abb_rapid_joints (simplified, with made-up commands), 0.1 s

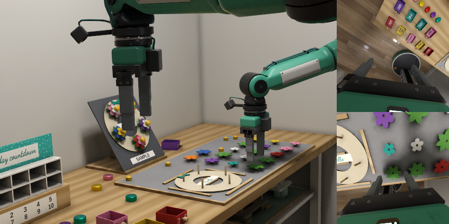R joints -21 37 -20 109 25 -76 50, 290 -323 57, 0 0 -100, -37 -93 0, 63. L joints 30 63 -44 116 64 -91 43, 467 362 310, 0 0 -100, 0 -100 0, 110. Torso joints 945. Base. Camera 236 1246 483, 19 -96 -18, -98 -19 -4
T_ROB_R: MoveAbsJ [-20.7,36.5,-19.9,109.4,24.5,-75.9,49.6], v10, fine, tool0;
T_ROB_R: g_MoveTo 63.2;
T_ROB_L: MoveAbsJ [30.1,62.9,-44.3,116.0,64.4,-90.7,42.6], v10, fine, tool0;
T_ROB_L: g_MoveTo 110.0;
Set_torso [945.0];
Set_base [0.0,0.0,0.0];

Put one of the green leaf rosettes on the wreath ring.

T_ROB_R: MoveAbsJ [-21.0,36.5,-19.7,109.2,24.6,-75.6,49.8], v30, fine, tool0;
T_ROB_L: MoveAbsJ [30.1,62.8,-44.3,116.0,64.4,-90.7,42.6], v10, fine, tool0;
Set_base [0.1,0.1,0.0];
